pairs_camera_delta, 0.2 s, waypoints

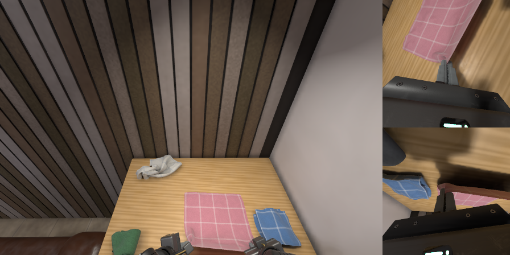R 229 436 619, -3 37 93, -94 30 -15, 2. L -19 437 620, 43 29 85, 21 89 -41, 2. Base. Head 0 38. Camera 1610, 0 -79 -62

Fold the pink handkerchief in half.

R: position x=-1 y=-24 z=+5 rotation rx=-3.5 ry=-0.7 rz=+0.0 grip=-2 | L: position x=-1 y=-24 z=+6 rotation rx=-2.3 ry=+0.6 rz=+0.4 grip=-2 | base forward=+0 left=+0 turn_left=+0.0
